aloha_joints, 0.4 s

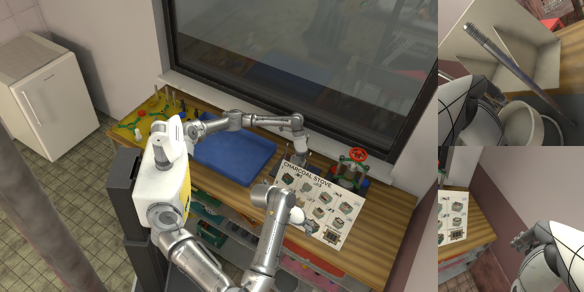R joints 81 66 -40 117 -104 101 -117, 533 -177 1254, 0 0 -100, 100 0 0, 104, tips 9 -10 133, 25 112 135, 7 113 135, -11 113 131. L joints 35 54 -19 74 92 -80 -75, 664 454 895, 13 2 -99, -19 98 0, 51, tips 11 -6 134, 17 -98 136, 7 -48 68, -11 -47 60. Torso joints 777. Base. Camera 337 -849 2407, -6 67 -74, 100 8 -1
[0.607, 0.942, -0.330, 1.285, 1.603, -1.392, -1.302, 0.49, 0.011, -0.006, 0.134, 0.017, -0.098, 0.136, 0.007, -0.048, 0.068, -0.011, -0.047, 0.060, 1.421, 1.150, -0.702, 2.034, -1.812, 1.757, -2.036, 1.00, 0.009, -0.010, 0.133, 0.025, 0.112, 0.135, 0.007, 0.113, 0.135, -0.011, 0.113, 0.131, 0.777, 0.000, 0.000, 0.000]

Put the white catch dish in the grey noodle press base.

[0.589, 0.874, -0.353, 1.183, 1.565, -1.335, -1.399, 0.35, 0.013, -0.031, 0.132, 0.018, -0.073, 0.135, 0.007, -0.048, 0.068, -0.011, -0.047, 0.060, 1.421, 1.151, -0.702, 2.035, -1.811, 1.757, -2.036, 1.00, 0.009, -0.010, 0.133, 0.025, 0.112, 0.135, 0.007, 0.113, 0.135, -0.011, 0.113, 0.131, 0.777, 0.000, 0.000, -0.001]
